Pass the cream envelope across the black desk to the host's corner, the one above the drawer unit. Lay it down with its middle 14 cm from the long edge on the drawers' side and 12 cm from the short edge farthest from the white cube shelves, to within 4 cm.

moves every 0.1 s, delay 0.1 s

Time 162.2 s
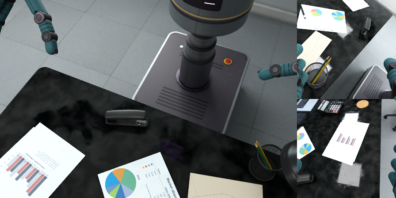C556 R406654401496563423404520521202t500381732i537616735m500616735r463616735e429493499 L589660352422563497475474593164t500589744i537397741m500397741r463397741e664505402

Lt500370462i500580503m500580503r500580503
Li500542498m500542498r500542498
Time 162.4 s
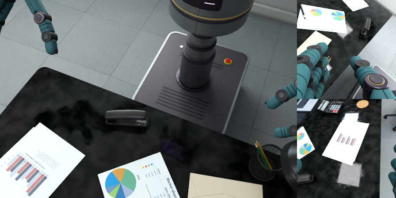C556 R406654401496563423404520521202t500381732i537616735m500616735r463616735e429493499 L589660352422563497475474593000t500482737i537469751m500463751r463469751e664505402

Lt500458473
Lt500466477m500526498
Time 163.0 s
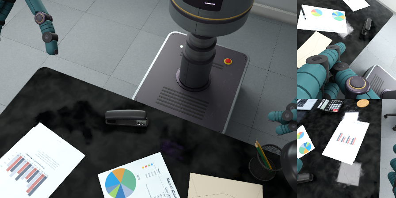C556 R407654401497565424404519520200t500385732i537612735m500612735r463612735e429493499 L588659351424564495475476594000t500472731i537485749m500451753r463485749e664504402

R509502498509493504500t500509499i500489499m500489499r500489499 L473484499494498489500t500474478m500533496
R512504497511492505500t500507499i500489499m500489499r500489499 L470486498492498487500t500473477m500534496
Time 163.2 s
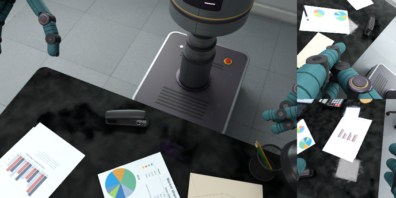C556 R409655400500570429402515515181t500393732i537603735m500603735r463603735e432491497 L581656351430570490471484594000t500473731i537485749m500453753r463485749e659495406

R515505496512491505500t500506500i500489500m500489500r500489500 L469490496491498486500t500473476m500527498
R518506496512489506500t500507500i500488500m500488500r500488500 L468495494491498486500t500473476m500520499
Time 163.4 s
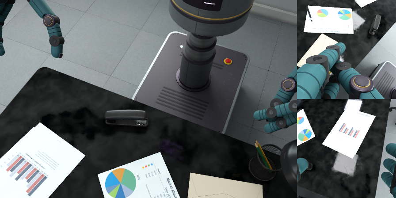C556 R411657400501574433401511511172t500396732i537597734m500597734r463597734e433490496 L576654350435575486469491594000t500473731i537485749m500454753r463485749e657492408

R519507497512488507500t500508500i500487500m500487500r500487500 L469499493491498486500t500475477m500527498
R521508497512487507500t500508500i500488500m500488500r500488500 L475503494493498488500t500471474m500527498
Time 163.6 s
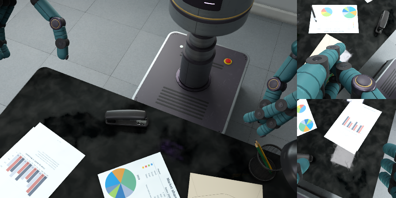C556 R415658399503580440400506503161t500400732i537589735m500589735r463589735e435488494 L569654348444580480467500594000t500473729i537485749m500451753r463485749e653489409

R523509497511487507500t500509499i500488500m500488500r500488500 L483504496495498491500t500474477m500515499
R525510498510487507500t500509499i500487500m500488500r500488500 L486506495495499493500t500473476m500525498
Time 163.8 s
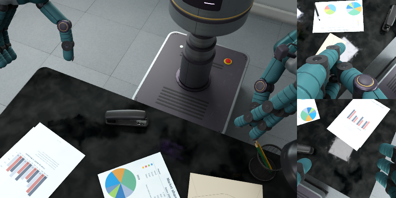C556 R419661398505585447400501493148t500405732i537582734m500582734r463582734e438487491 L565656347452584475465508594000t500474729i537485749m500452753r463485749e653489408

R527510499509486507500t500510499i500488500m500488500r500488500 L485510492493499492500t500473477m500516499
R527511499508486508500t500510500i500488500m500488500r500488500 L481516487491498490500t500472476m500526498
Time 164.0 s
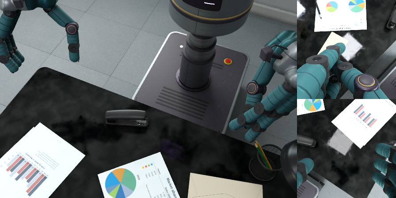C556 R424663398505588453401497483135t500411732i537574734m500574734r463574734e441487486 L562658345458586472466513593000t500475729i537485749m500453753r463485749e659495406

R529515500507485508500t500511500i500488500m500488500r500488500 L477523483490497488500t500472477m500517499
R531517502506485507500t500512500i500488500m500488500r500488500 L476530482489497486500m500525498
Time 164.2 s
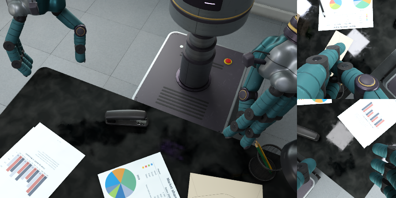C556 R430666398504591459404492472123t500416732i537567734m500567734r463567734e444486480 L558662342466588466466522591000t500475729i537485749m500453753r463485749e662505400

R531516503504485507500t500512500i500488500m500488500r500488500 L479536482488497485500t500471476m500516499
R530516505502486506500t500512500i500488500m500488500r500488500 L484540483488497485500t500472477m500525498
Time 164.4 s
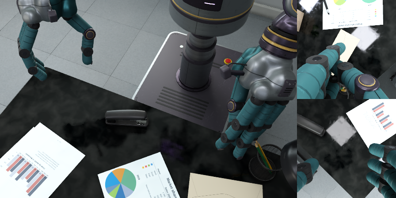C556 R437670398504593463409488461108t500423732i537559734m500560734r463560734e446487477 L554670337477588459467532589000t500475729i537485749m500453753r463485749e656515391

R527514507501488505500t500512500i500488500m500488500r500488500 L488542485489497485500m500517499e448555460
R526512506499489504500t500512500i500488500m500488500r500488500 L492544485490498485500t500471476m500525498e448556466
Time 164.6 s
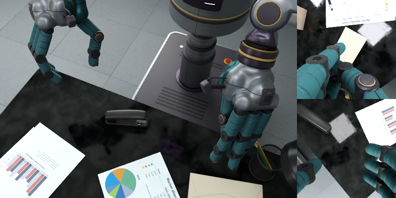C556 R443674399503594465414484451094t500430732i537552734m500552734r463552734e441491478 L551679333487587452469543585000t500475729i537485749m500453753r463485749e646525381

R531515506498487504500t500512500i500488500m500488500r500488500e469530509 L497544486490498486500t500472477m500516499e449554473
R536519506496485505500t500512500i500488500m500488500r500488500e467537508 L501543487491498487500m500525498e452551479
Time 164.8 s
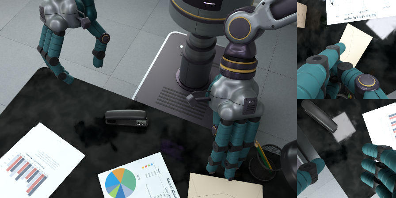C556 R448676400502594465419480444080t500437732i537545734m500545734r463545734e434495482 L550688329498584446473551581000t500475729i537485749m500453753r463485749e636536374

R539520507494485506500t500512500i500490500m500490500r500490500e465545508 L504538490492498489500t500471476m500517499e458546485
R538519508493486506500t500512500i500495500m500495500r500495500e465549509 L506533492493498490500t500472477m500525498e464541490
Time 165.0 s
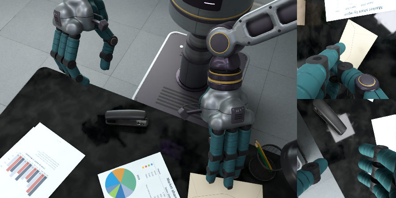C556 R456681401501593463428475436066t500444732i537537734m500538734r463538734e428502483 L551697326506581441477558578000t500475729i537485749m500453753r463485749e626546370

R535518508492487505500t500512500i500497500m500497500r500497500 L508527495493498492500m500516499
R532517508492488503500t500512500m500498500r500498500 L507521496495499494500t500471477m500525498
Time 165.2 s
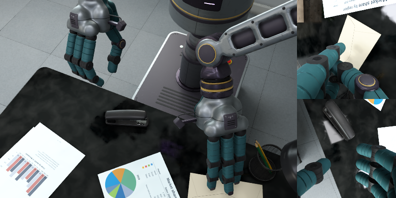C556 R466686402500590457438467429054t500452732i537534734m500534734r463534734e419517485 L553705324514576437480565574000t500475729i537485749m500453753r463485749e616558367

R529515508492490503500t500512500 L504510498497500496500t500472477m500516499
R523511507494492502500t500502500i500497500m500497500r500497500 Lm500525498
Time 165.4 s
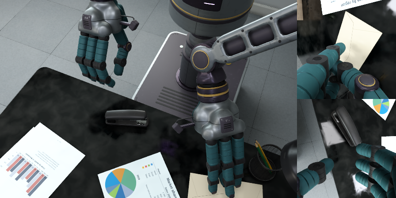C556 R470689403501588453443462427047t500458732i537533734m500533734r463533734e416522485 L553707323516575435482567572000t500475729i537485749m500453753r463485749e614560367

R513506504t500501500i500499500m500499500r500499500 Lm500517499
R503501502499499499500t500503500m500501500r500501500 Lm500525498
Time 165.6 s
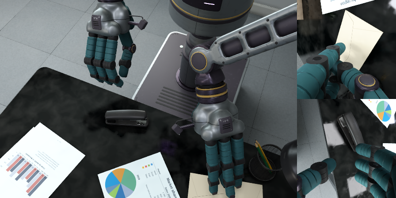C556 R475691404502587450448458426043t500461732i537532734m500532734r463532734e413529485 L554708323517574435482567572000t500475729i537485749m500453753r463485749e612561367

Rt500509498i500497499m500497499r500497499 Lm500517499
R500499501t500501500i500501500m500501500r500501500 Lt500471477m500525498
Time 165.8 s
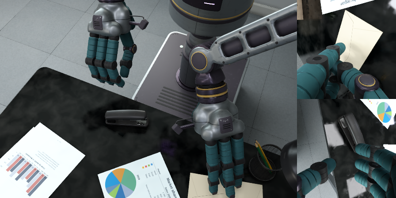C556 R475691404503586450448458426042t500462732i537532734m500532734r463532734e412531486 L554708323517574435482567572000t500475729i537485749m500453753r463485749e612561367

R501499501500500500500t500501500 Lt500472477m500517499
Rt500499501 Lm500525498
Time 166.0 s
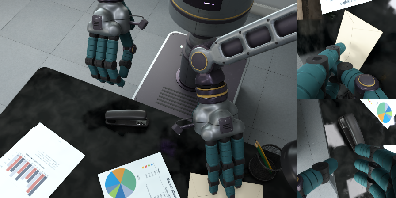C556 R475691404503586450448458426038t500465731i537531734m500531734r463531734e412531486 L554708323517574435482567572000t500475729i537485749m500453753r463485749e612561367

L501498501m500517499
Lm500525498
Lm500517499
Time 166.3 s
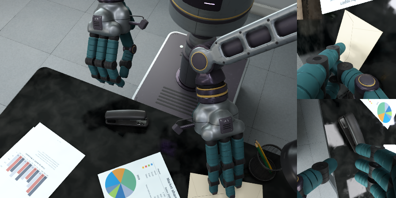C556 R475691404503586450448458426040t500464732i537532734m500532734r463532734e412531486 L554708323517574435482567572000t500475729i537485749m500452753r463485749e612561367

Lm500525498
Lm500517499
Lm500525498
L501503500m500517499
L501508498m500525498
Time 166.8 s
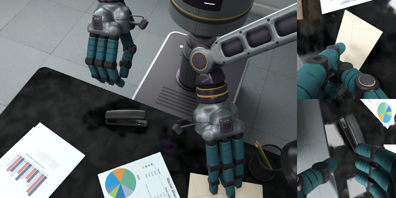C556 R475691404503586450448458426040t500464732i537532734m500532734r463532734e412531486 L554708323517574435482567572000t500475729i537485749m500452753r463485749e612561367

L501511497m500517499
L501510496m500525498
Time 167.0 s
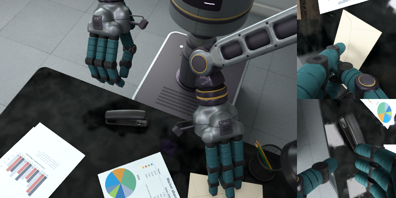C556 R475691404503586450448458426040t500464732i537532734m500532734r463532734e412531486 L554710323517574435482567572000t500475729i537485749m500452753r463485749e612562367

L501509497m500517499e502513499
L501508498m500526498e503512499
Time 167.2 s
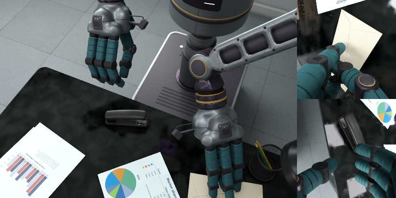C556 R475691404503586450448458426040t500464732i537532734m500532734r463532734e412531486 L554713321517574435482567572000t500475729i537485749m500452753r463485749e611564367

L501506498m500517499e501509499
L502507500m500525498e500508499
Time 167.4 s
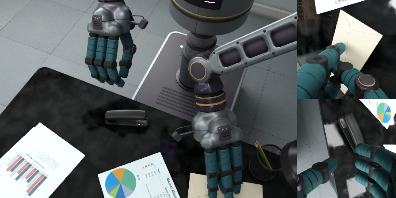C556 R475691404503586450448458426040t500464732i537532734m500533734r463533734e411531486 L554715321517574435482567572000t500475729i537485749m500453753r463485749e612566367

L501502500t500471478m500518499e500503500
Lt500469478m500530497
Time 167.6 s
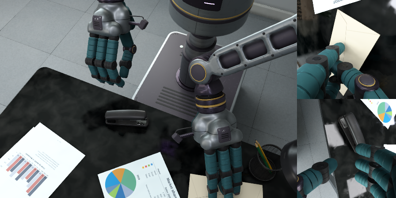C556 R475691404503586450448458426040t500464732i537532734m500533734r463533734e412531486 L554716320517574435482567572000t500475729i537483749m500452753r463485749e612568367

Lt500469479i500502499m500520499
R500499500 Lt500469480i500503499m500531497
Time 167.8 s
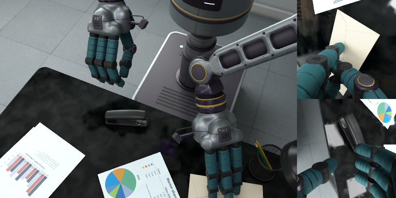C556 R475691404503586450448458426040t500464732i537532734m500533734r463533734e412531486 L554716320517574435482567572000t500474729i537483749m500451753r463485749e612568367

Lm500523499r500501499
R503501501498499501500 L500501504501503501500t500465475m500534497
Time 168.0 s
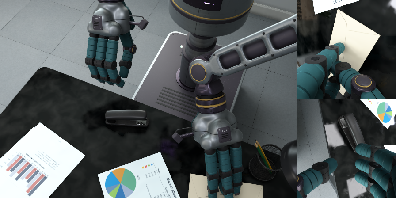C556 R475691404503586450448458426040t500464732i537532734m500533734r463533734e412531486 L554716320517574435482567572000t500472730i537483749m500449753r463484749e612568367

R506504502496497502500 L499501508501506501500t500468478i500504499m500524499r500502499
R510506503494495503500 L498501513501509500500t500470480m500535497
